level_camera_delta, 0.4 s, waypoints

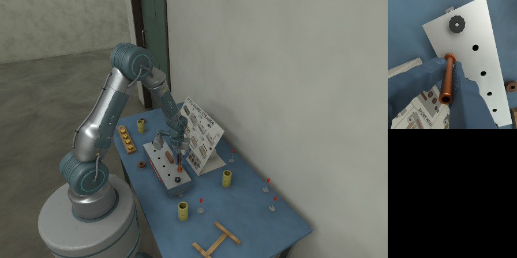R -70 867 887, 0 100 -1, -98 0 19, 12. Base. Camera 1009, 1 60 80, 100 -1 0

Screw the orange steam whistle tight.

R503500505501604500488
